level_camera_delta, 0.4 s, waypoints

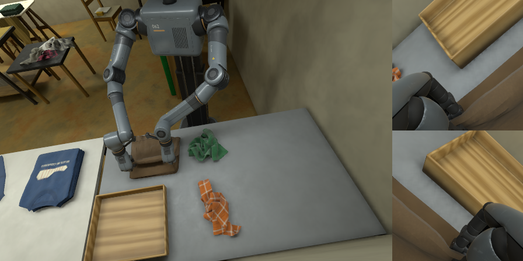R -453 912 408, -6 95 30, 18 30 -94, 2, tips 15 31 123, 24 49 125, 6 50 125, -13 49 121. L -247 909 438, -2 96 28, -10 -28 95, 2, tips 17 -35 124, 24 -54 126, 6 -53 126, -13 -47 121. Base. Camera 999, -9 82 56, 99 10 0

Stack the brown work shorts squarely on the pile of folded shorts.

R507517489504498500498t506537483i498477488m500487493r500500500 L503511484503500500498t505463482i498525488m500513493r500500500 B500500500
